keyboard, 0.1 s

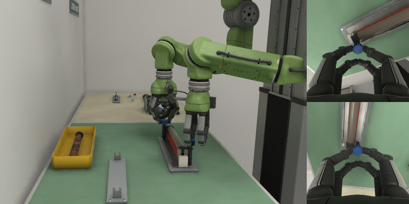R 42 294 1181, 0 100 0, -96 0 -28, 17, tips 19 -17 146, 18 17 146, -18 5 142, -18 -5 142. L 132 294 922, 1 100 0, 34 0 94, 17, tips 19 16 146, 18 -17 146, -18 -4 142, -18 6 142. Base. Camera 377, 0 19 98, 100 -2 0

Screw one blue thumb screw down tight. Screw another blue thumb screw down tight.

R> d3 e10 x5 thumb 0 -7 2 index 0 10 3 middle 0 7 2 ring 0 -7 2 L> a2 s3 e10 x5 thumb 0 7 2 index 0 -10 3 middle 0 -7 3 ring 0 7 3
